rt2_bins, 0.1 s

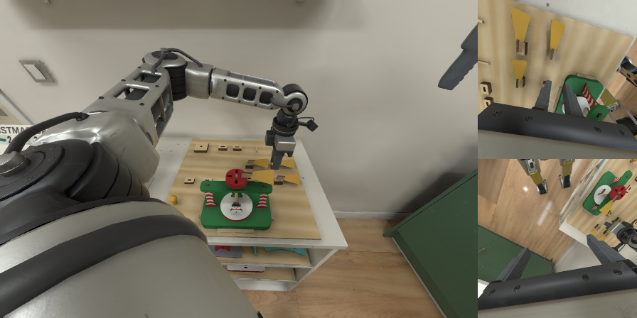R 341 -21 462, 0 0 -100, 0 100 0, 110. L 448 253 139, -4 3 -100, -71 -71 1, 24. Base. Head 46 42. Camera 98 60 499, 52 54 -67, 72 -69 0

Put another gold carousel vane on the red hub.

0 128 128 128 128 128 128 0 137 126 115 129 129 128 199 128 128 128 128 128
